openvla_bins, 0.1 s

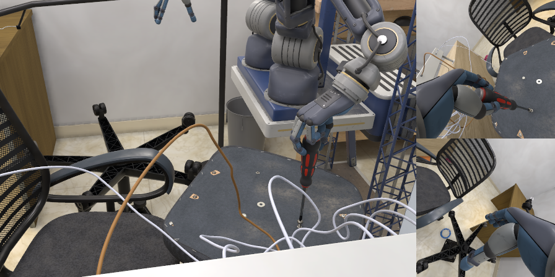R -91 -337 1221, 0 86 51, -98 9 -15, 81, tips 13 -10 103, 18 89 104, 3 90 105, -11 90 102. L 190 14 811, -4 87 49, 95 -11 29, 21, tips 12 -20 104, 19 -53 105, 5 -55 105, -8 -36 47. Camera 1289, 1 -86 -51

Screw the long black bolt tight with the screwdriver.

128 128 128 128 128 128 255 128 128 128 128 128 128 128 128 128 128 128 128 128 128 128 129 167 151 19 128 128 128 128 128 128 128 128 128 128 128 128
